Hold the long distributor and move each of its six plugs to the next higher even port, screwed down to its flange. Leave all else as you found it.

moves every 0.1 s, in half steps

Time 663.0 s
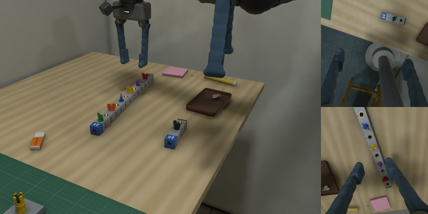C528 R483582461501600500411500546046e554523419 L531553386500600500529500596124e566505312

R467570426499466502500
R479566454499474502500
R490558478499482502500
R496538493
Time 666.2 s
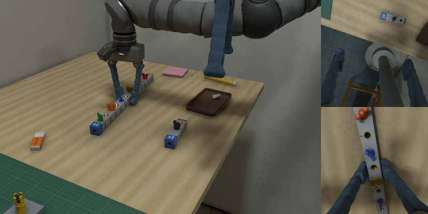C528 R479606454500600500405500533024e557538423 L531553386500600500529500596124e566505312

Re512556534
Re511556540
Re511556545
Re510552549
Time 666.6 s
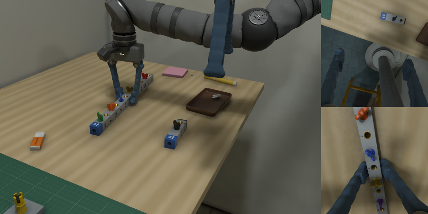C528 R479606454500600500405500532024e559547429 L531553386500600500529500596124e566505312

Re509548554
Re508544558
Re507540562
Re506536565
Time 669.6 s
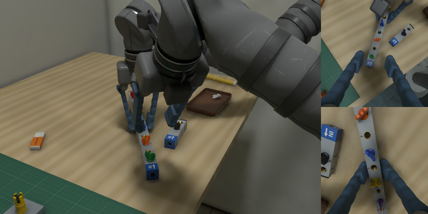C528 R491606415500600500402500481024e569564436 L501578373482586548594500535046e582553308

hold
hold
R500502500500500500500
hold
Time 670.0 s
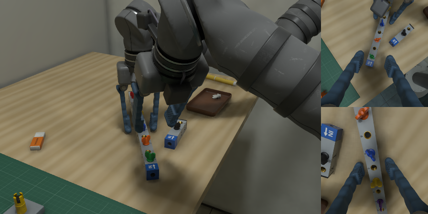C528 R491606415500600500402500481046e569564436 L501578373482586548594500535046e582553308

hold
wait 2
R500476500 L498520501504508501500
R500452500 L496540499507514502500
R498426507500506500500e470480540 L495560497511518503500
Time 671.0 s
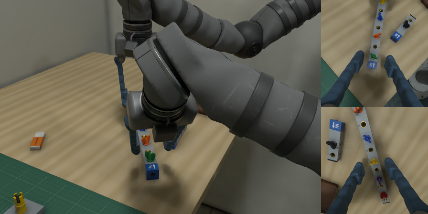C528 R490591422499600501400499492037e560559452 L500591373488581557598499521046e585558311

R476492636497546497500e491490594 L501524502
R473498639498546499500
R476502627498542499500
R480508604500536500500
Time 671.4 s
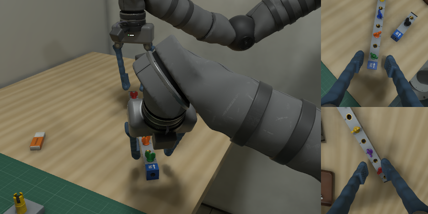C528 R486590443500600499402500517029e559558465 L500593373488581557598500520046e585559312

R486520568500526500500
R491524536502536499500
R496518514502566499500 L499500498
R499510504502600499500e506512463
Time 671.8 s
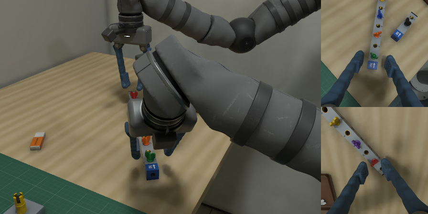C528 R484593450500600499409501542029e560559465 L500593373488581557598500520046e585559312

R501502502502622501500e507510459
R502502499502628501500e506508457
R500500500502630499500e505506453
R500500500502612499500e504502462
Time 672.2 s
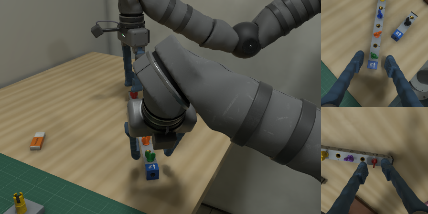C528 R484593450500600500459500591029e561561458 L500593373488581557598500520046e585559312

R500500500500574500500
R499500498500536500500
hold
hold
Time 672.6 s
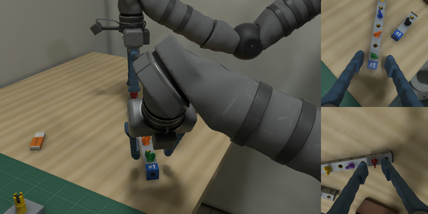C528 R484593450500600500481500598029e561561455 L500593373488581557598500520046e585559312

R500500500
R500502500 L500502500
R500514500 L500514500
R502528499 L500530500
R502538499 L500546500
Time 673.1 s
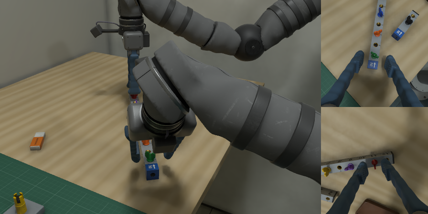C528 R485596450500600500481500598029e562561453 L500595373488581557598500520046e586560312

R502536499 L500556500500502500500
R499526498 L500556500
L500548500
L500530500
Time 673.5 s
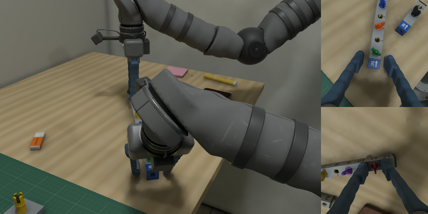C528 R485600450500600500481500598029e563562450 L500604373489581558598500519046e587562314

hold
hold
R500500500500500500471 L500502500500498500460
L500502500500498500460
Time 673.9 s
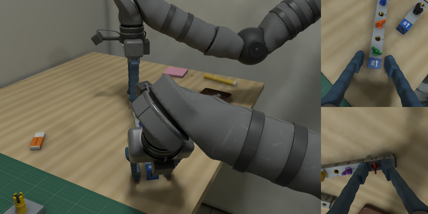C528 R485600449500600500481500598029e563562450 L500605373489581557598500519046e587563315

L500502500500500500460
L500500500
L500500500500500500465
hold
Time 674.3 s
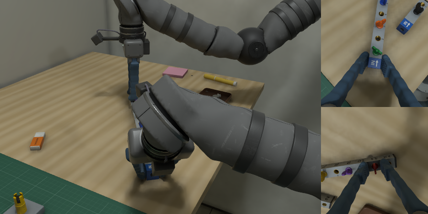C528 R485600449500600500481500598016e563562450 L500605373489581557598500519024e588563315

hold
hold
hold
hold
R500498500500456500500e500502521
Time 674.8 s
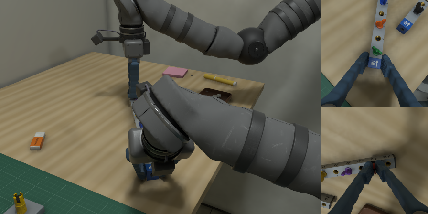C528 R485600450500600500481500598005e563562450 L500605373489581557598500519024e588563315

R500498500500410500500e498502538
R500498500500370500500e496502553
R501500502500356500500e497500555
R502500499500354500500e495498555
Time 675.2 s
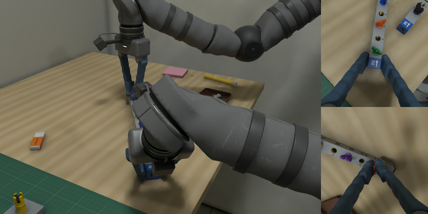C528 R484600450500600500424500565005e563563456 L500605373489581557598500520024e588563315

R502500499500354500500e495494555
R500498500500354500500
R500498500500352500500
R500498500500352500500
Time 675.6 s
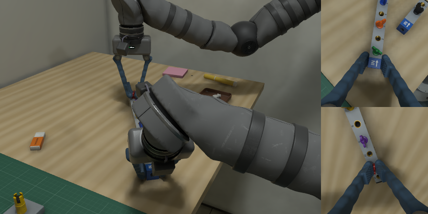C528 R485600450500600500401500488005e562561465 L500605373489581557598500520024e588563315

R500498500500352500500e494486552
R500498500498354501500e493484548
R500498500498354501500e495488535
R500500500498354501500e499494517
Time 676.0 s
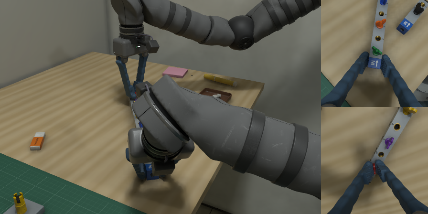C528 R484600450500600500441500419005e561559472 L500605373488581557598500520024e588563315

R500498500500352500500e500498506
R502498499500352500500e500500500
R500498500500352500500e501498502
R500500500500354500500e499498504
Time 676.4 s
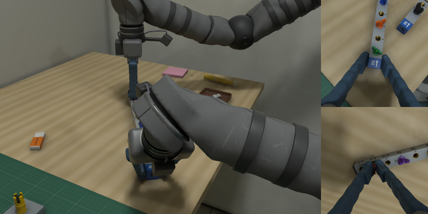C528 R485600450500600500520500402005e561559473 L500605373488581557598500520024e588563315

R500500500500354500500e499498504
R500498500500354500500e501500502
R500498500500352500500e500500500
R500498500499352498500e499500498
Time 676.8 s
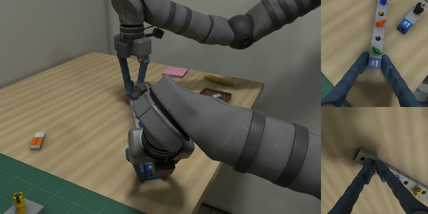C528 R484600450500600500585500447005e561559474 L500605373488581557598500520024e588563315

R500500500499352498500e500500500
R500498500500352500500e497494511
R502500499500352500500
R500498500500352500500
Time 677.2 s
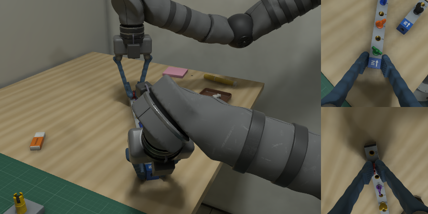C528 R485600450500600500596500527005e561558475 L500605373489581557598500519024e588563315

R500498500499360498523
R500498500500400500500
R500498500500444500500
R502500499
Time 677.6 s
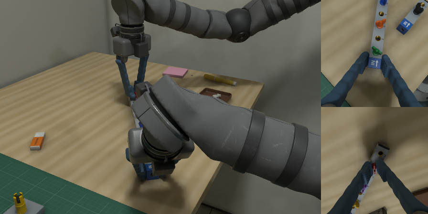C528 R485600450500600500569500572019e560555480 L500605373489581557598500519024e588563315

hold
hold
R500500500500508500500
R500500500500546500500
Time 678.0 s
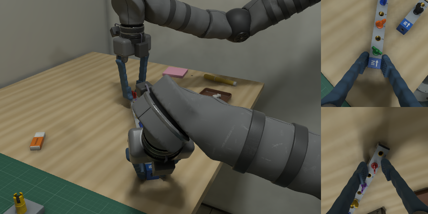C528 R485600450500600500570500572029e560555480 L500605373489581557598500520024e588563315

R500500500500592500500
R500500500500628500500
R500500500500644500500
R500500500500648500500
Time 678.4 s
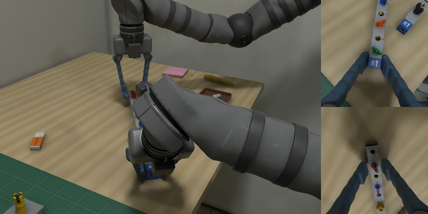C528 R484600450500600500599500513029e561558475 L500605373489581557598500519024e588563315

R502502499500650500500
R502502499500650500500
R499500498502650499500
R500500500502648499500
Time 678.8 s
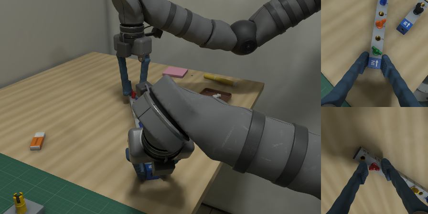C528 R485600450500600499576500435029e562561467 L500605373489581557598500519024e588563315

R500500500502648499500
R502500499502650499500e507508450
R500500500502650499500e504506449
R500500500502650499500e504502449
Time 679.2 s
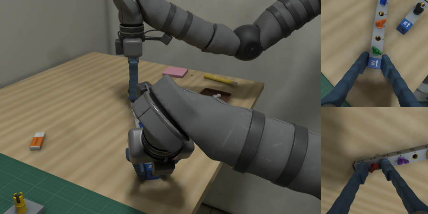C528 R485600450500600499502499400029e563562459 L500605373489581557598500519024e588563315

R500500500502648499500e505500445
R500500500502650499500e505498445
R500500500502650499500e504496447
R500500500502650499500e502494449
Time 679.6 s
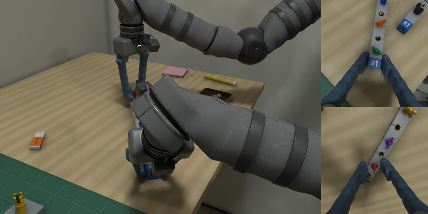C528 R485600450500600499427500432029e563562450 L500605373489581557598500520024e588563315

R500500500502648499500e501492454
R499500498502648499500e501492460
R499500498502650499500e500492465
R499500498502650499500e501492468
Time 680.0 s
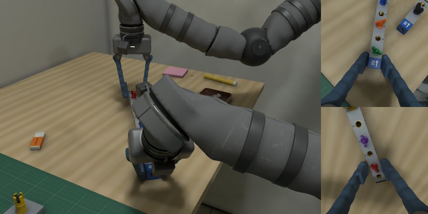C528 R485600450500600500400500508029e564561443 L500605373489581557598500520024e588563315

R500500500502650499500e501492473
R500500500500650500500e501492475
R500500500500650500500e500492479
R500500500500650500500e501492481
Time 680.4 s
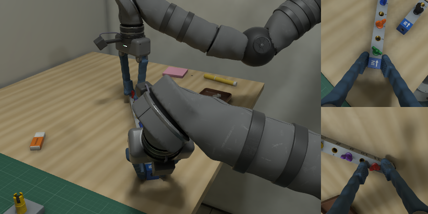C528 R485600450500600500439500579029e564560439 L500605373489581557598500520024e588563315

R500500500500650500500e499492484
R500500500500650500500e500494485
R500500500500642500500e500494485
R502498499500604500500e499496490
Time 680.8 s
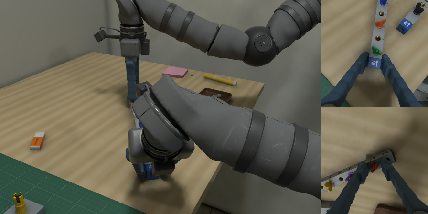C528 R485600450500600500516500599029e564559436 L500605373489581557598500520024e588563315

hold
R501500502
R500500500500506500471
hold
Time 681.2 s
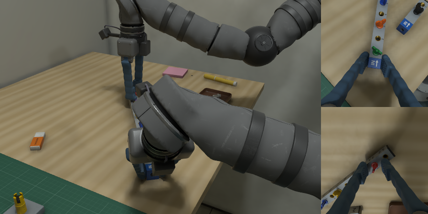C528 R485600450500600500532500595029e564558436 L500605373489581557598500520024e588563315

R500500500
hold
hold
hold
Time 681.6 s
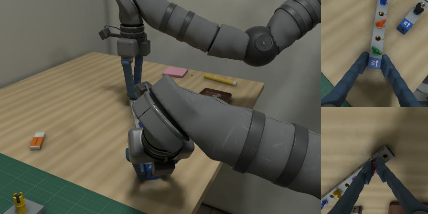C528 R485600450500600500533500595005e564558436 L500605373488581557598500520024e588563315

hold
hold
R500500500500454500500
R500500500500408500500
R500500500500370500500e499504513
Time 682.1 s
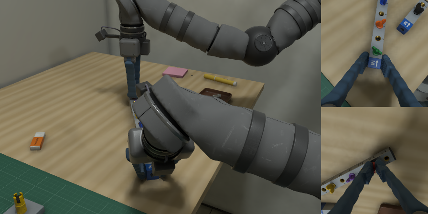C528 R485600450500600500505500600005e564558436 L500605373488581557598500520024e588563315

R500500500500356500500e500506515
R500500500500352500500e501508518
R499500498500352500500e501508516
R499500498500352500500e501508518
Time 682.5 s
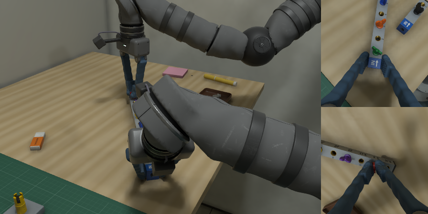C528 R485600450500600500431500572005e564559439 L500605373488581557598500520024e588563315

R501500498500352500500e502508520
R501500498500352500500e502508522
R501500498500352500500e501510525
R501500498500352500500e500510529
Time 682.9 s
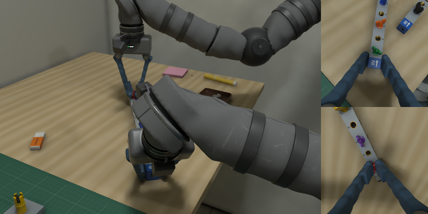C528 R485600450500600500400500498005e564561442 L500605372489581557598500519024e588563315

R499500498498352501500
R501500498498350501500
R501500498498350501500
R501500498500352500500e499508548
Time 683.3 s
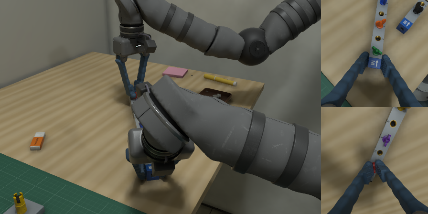C528 R485600450500600500434500425005e564562447 L500605372489581557598500519024e588563315

R499500498500352500500
R500500500500352500500
R502500499498352501500
R502500499498352501500
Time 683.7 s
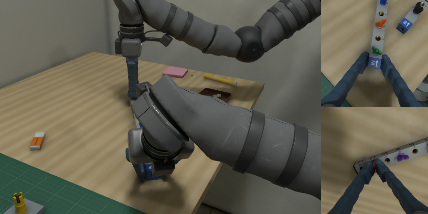C528 R485600450500600500511500401005e563563456 L500605373489581557598500519024e588563315

R502500499499352498500
R500500500500352500500
R500500500500352500500
R501500502500352500500e494486558
